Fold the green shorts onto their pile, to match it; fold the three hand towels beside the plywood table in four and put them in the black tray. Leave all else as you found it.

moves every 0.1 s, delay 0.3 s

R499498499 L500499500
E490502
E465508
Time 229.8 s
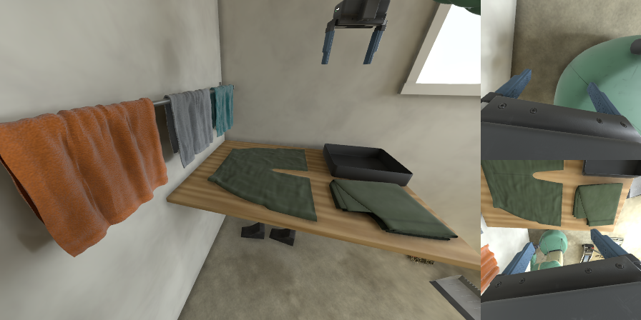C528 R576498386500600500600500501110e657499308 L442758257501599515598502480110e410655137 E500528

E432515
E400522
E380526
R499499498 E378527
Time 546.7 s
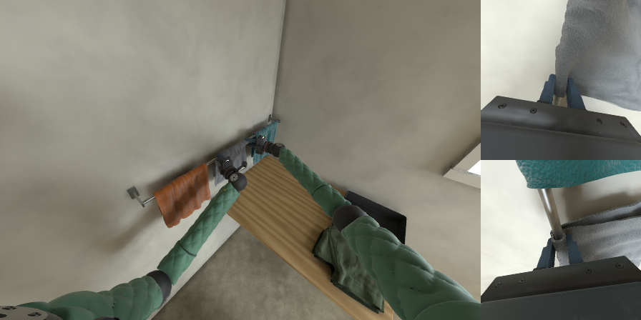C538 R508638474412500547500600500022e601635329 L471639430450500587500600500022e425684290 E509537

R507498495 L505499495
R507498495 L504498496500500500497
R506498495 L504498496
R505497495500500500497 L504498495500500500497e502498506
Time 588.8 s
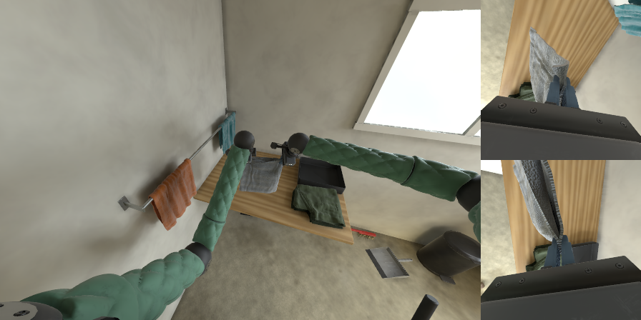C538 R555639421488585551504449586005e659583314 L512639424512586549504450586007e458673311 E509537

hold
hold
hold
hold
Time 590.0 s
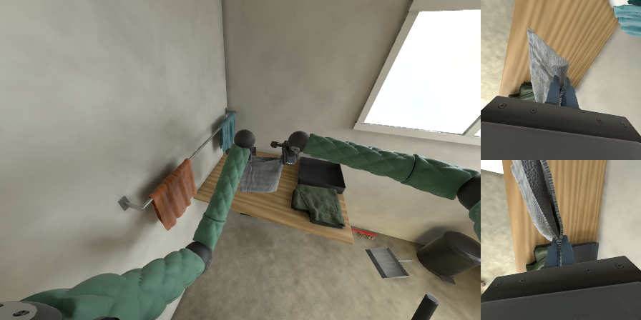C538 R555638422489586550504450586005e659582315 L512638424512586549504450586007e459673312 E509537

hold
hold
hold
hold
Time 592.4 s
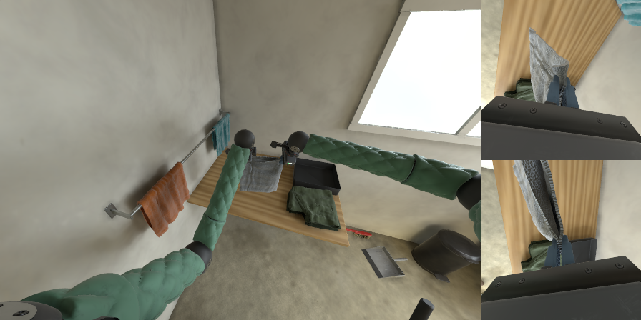C538 R555638422489586550504450586005e659582314 L512638424512586549504450586007e458673311 E509537

B524486490
B526485489
B527485489
B528484488
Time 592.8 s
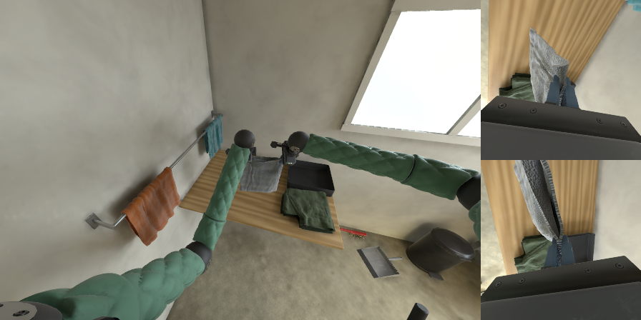C538 R555638422489586550504450586005e658582315 L512638424512586549504450586007e458673311 E509537

B529483487
B530483487
B530483487
B530482487
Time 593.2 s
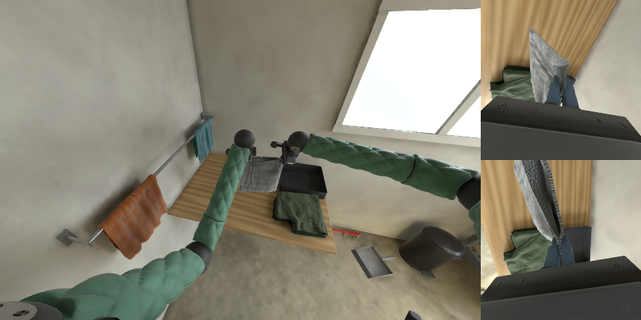C538 R555638422489586550504450586005e658582314 L512638424512586549504450586007e458673311 E509537

B531481487
B531482487
B531482487
B530482487
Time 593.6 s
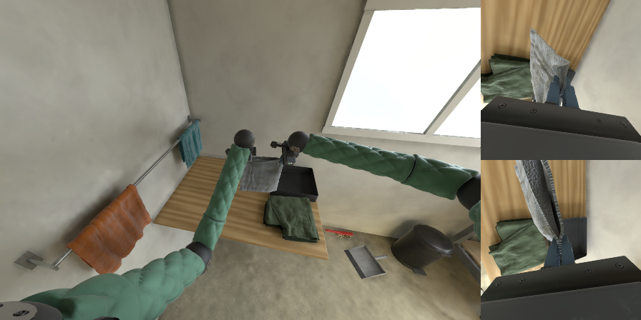C538 R555638421489586550503450586005e659582315 L512638424512586549504450586007e459673312 E509537

B530483487
B530483487
B529483488
B527484488
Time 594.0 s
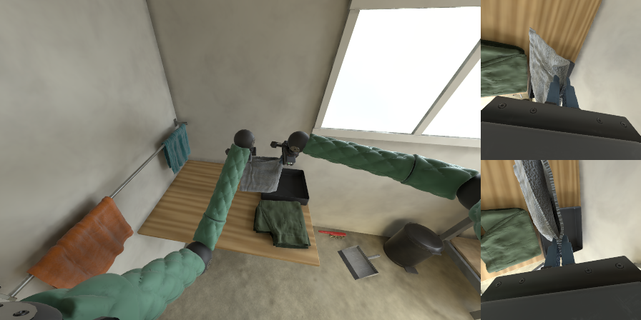C538 R555638421489586550503450587005e659582315 L512638424512586549504450586007e459673312 E509537

R499498499500501501500 B526485489
B525486489
B523487490
B522487490
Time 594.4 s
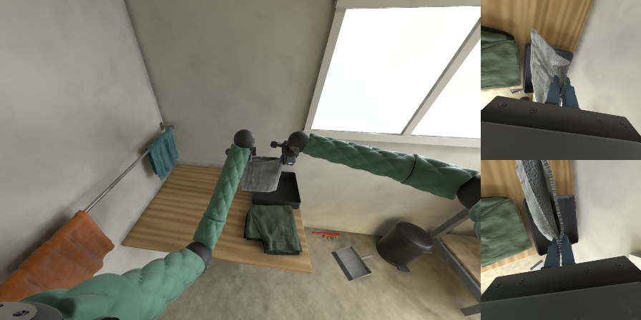C538 R555638421488586550504450587005e659582314 L512638424512586549504450586007e459673312 E509537

B520488491
B518489492
B517491493
B514492494
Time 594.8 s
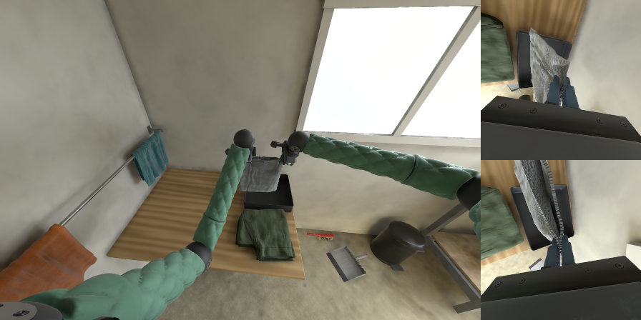C538 R554638421488586550504450587005e658582314 L512638424512586549504450586007e458673311 E509537

B512493495
B510494496
B507496497
B505497498
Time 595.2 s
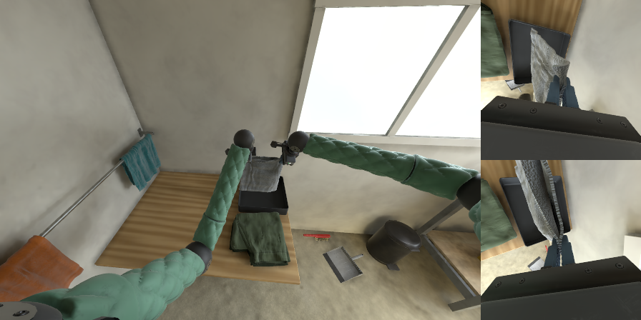C538 R554638421488586550504450587005e659582314 L511638424512586549504450587007e458673312 E509537

hold
hold
hold
hold
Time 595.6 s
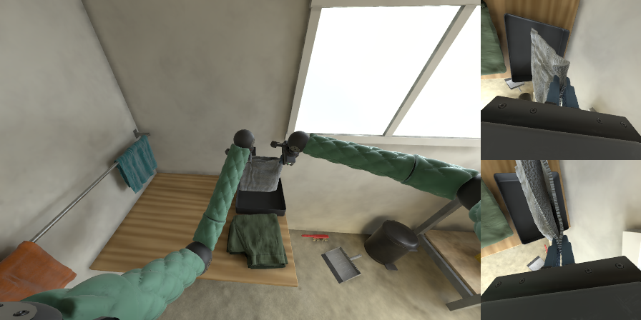C538 R554638421488586550504450587005e659582314 L511638423512586549504450587007e458673311 E509537

hold
hold
hold
hold
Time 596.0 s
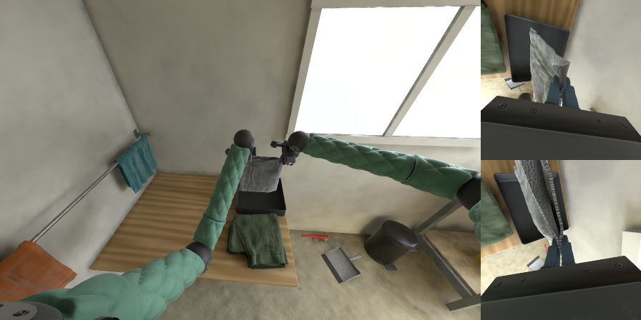C538 R555638421488586550504450587005e659582315 L512638424512586549504450586007e459673312 E509537

hold
hold
hold
hold
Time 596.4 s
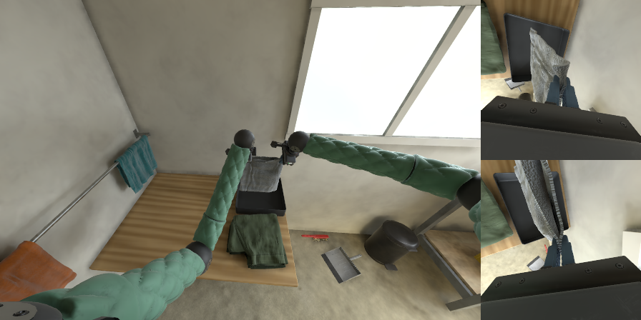C538 R555638421488586550504450587005e659582315 L512638424512586549504450587007e459673312 E509537

hold
hold
hold
hold
R499503494499500500500 L499503494499500500500
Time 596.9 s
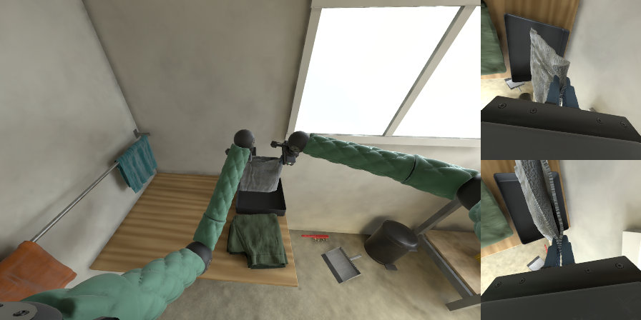C538 R555638421488586550504450587005e659582315 L512638424512586549504450587007e459673312 E509537

R500508489498500500500 L500508489498500500500
R501511486498501500500 L501512486498500500500
R501512486497501500500 L501513486497501500500
R501514488497500500500 L500514487497501500500
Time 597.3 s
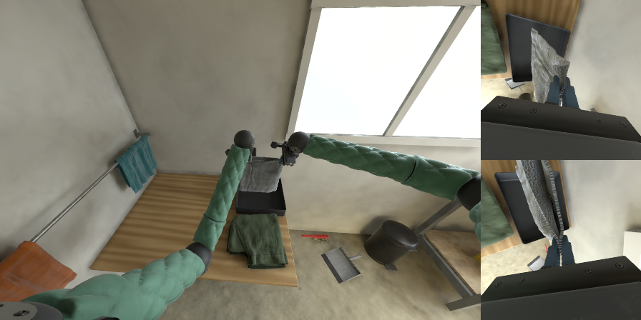C538 R555640419488586549504451587005e660583314 L512640422512587548504451587007e459674310 E509537

R500515489496500500500 L500515489497500500500
R500517490496500500500 L500517490496500500500
R501518491496501500500 L501517491496500501500
R501519493496501501500 L500518492496500501500e499502497
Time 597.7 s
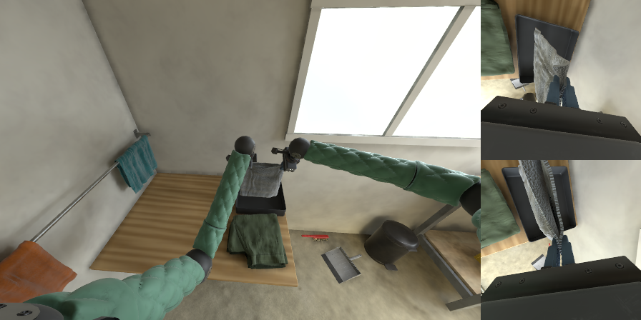C538 R556647415488588545504455589005e661585312 L513647417513589545504455589007e459677305 E509537

R500518494495500500500 L500519493495500500500e499502497
R500519495495500500500 L499520495495501500500
R499520497495500500500 L500520497495501500500
R499522501496500500500e491508507 L499521502496500500500
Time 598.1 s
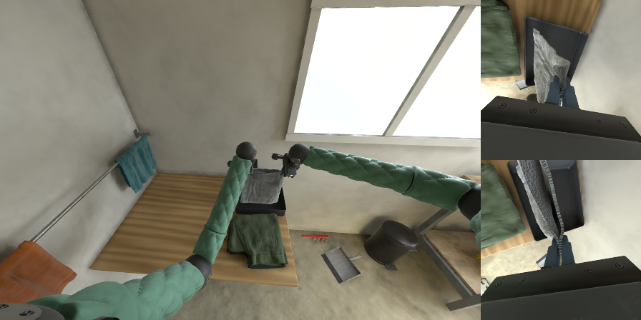C538 R557654412488590541505459591005e661588311 L513654414512591540504459591007e459678302 E509537

R500522507497500500500 L500522506497500500500
R500519513497500500500 L499520512497500500500
R500518516497500500500 L500518516
R500513519 L500513520498500500500
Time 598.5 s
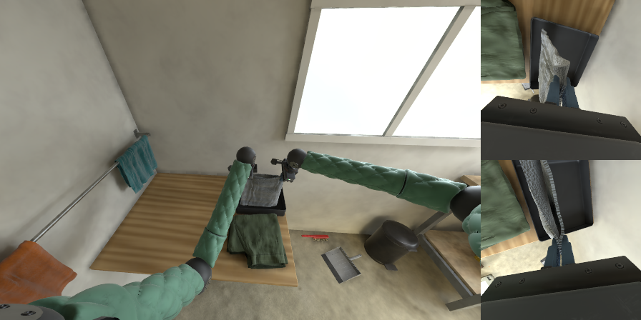C538 R557664412488593535505465594005e659591313 L514664415512593534504465594007e460680300 E509537

R500511522499500500500 L500511523e502490520
R500508525 L500507525e502488522
R501507526 L500508525e503487522
R501507525 L501507526
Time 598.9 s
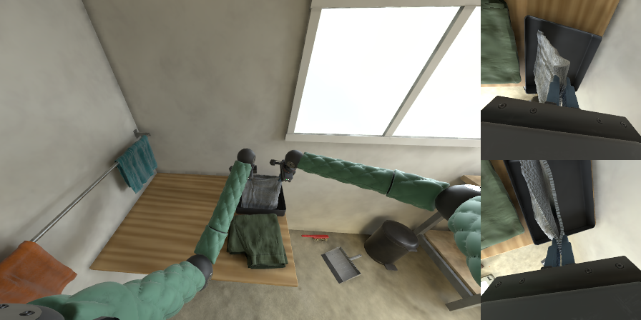C538 R557672422487594532504468595005e653595317 L514672424512594531505468595007e460677304 E509537

R501509523 L500510524
R500511522 L500511522
R500513522501501500500 L500513521502500500500
R500515520502500499500e479509513 L500514520503500500500
